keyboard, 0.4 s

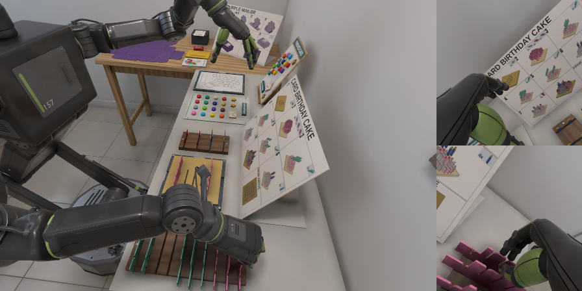R 80 512 185, 11 99 -1, 99 -11 -9, 9, tips 15 34 124, 24 59 125, 6 59 125, -10 40 66, -21 39 60. L 56 269 632, 0 100 0, -97 0 22, 96, tips 15 12 123, 21 -106 124, 4 -106 125, -13 -107 122, -28 -104 102. Base. Camera 591, 3 70 71, 100 -5 0

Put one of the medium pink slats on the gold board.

R> x9 thumb 0 8 0 index 0 -8 0 middle 0 -9 0
